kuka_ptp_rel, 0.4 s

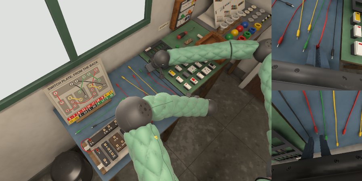R joints 103 51 -114 100 -106 61 -120, 887 -327 54, 40 -4 -91, 9 100 0, 17. L joints 112 -13 -118 108 -119 79 131, 604 -302 43, 71 2 -71, 3 -100 0, 7. Torso joints 582. Base. Camera 394 246 1028, 38 -35 -86, -66 -75 2

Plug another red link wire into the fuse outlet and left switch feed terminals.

R: PTP_REL {A1 -4.45, A2 2.51, A3 -0.50, A4 5.79, A5 -26.98, A6 -5.91, A7 16.74}
L: PTP_REL {A1 -0.03, A2 0.03, A3 -0.04, A4 -0.01, A5 -0.03, A6 -0.05, A7 0.00}
L: GRIP(0.1)
